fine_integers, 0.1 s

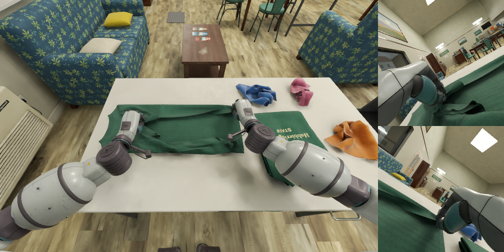R 695 -235 838, 61 1 -79, 79 0 61, 0, tips 21 47 154, 30 65 156, 5 63 154. L 610 223 858, 61 0 -79, -79 -6 -61, 0, tips 21 -50 154, 30 -67 155, 6 -62 155. Base. Head 0 55. Camera 192 0 1422, 57 0 -82, 0 -100 0
69515,-23455,83784,18411,18532,6330,0,2141,4653,15391,3036,6540,15561,523,6312,15426,61035,22329,85839,-19085,17987,-6500,0,2102,-4957,15375,2986,-6737,15547,598,-6167,15520,0,0,0,-7,9607

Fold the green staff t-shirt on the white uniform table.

69021,-23450,83501,18241,18365,6536,0,2305,6431,14816,2921,5198,15053,640,5860,15203,59951,22381,85324,-19105,17616,-6824,0,2287,-6644,14814,2913,-5479,15062,653,-5613,15249,-8,1,1,-7,9587
